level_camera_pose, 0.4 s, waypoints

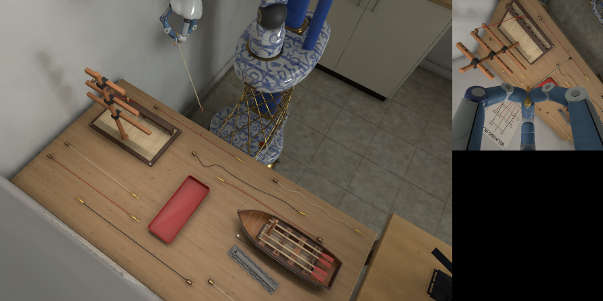R -112 693 740, -34 92 -20, 90 26 -34, 3, tips 0 -10 133, 8 6 133, -7 5 133. Base. Camera 1152, 5 88 47, 100 -6 0
R472673435466592480590526466003t500500500i500500500m500500500 B500500500

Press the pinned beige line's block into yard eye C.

R488673425466592480590526466009t500516487i479486479m521487479
